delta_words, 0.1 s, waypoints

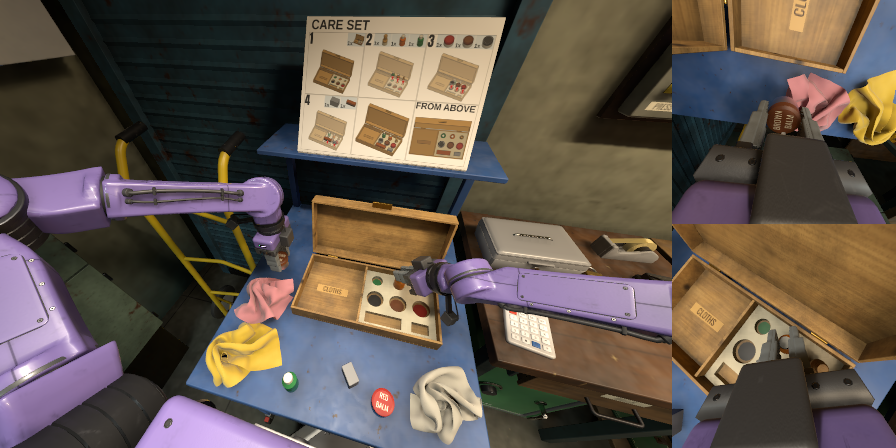R 180 518 346, -34 74 58, 86 0 51, 17. L -151 486 370, 0 100 -1, -24 0 -97, 44. Base. Camera 1412, 0 69 72, 100 0 0

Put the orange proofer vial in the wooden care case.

R right 1 up 1 near 2 tipaway 0 open 12 L right 0 tipaway 0 close 6 B500500500
